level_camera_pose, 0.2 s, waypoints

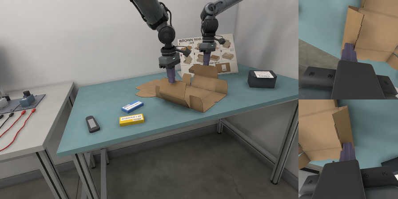R 312 261 963, -7 100 -6, 73 9 68, 0. L 83 263 748, 7 100 6, 72 -9 69, 0. Base. Camera 408, -4 43 90, 100 10 0
R578565491493600494573509568000 L521566437507600506572491569000 B500500500

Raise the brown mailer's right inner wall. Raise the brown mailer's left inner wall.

R570565483497600497573504568000 L529565445506600504572493569001
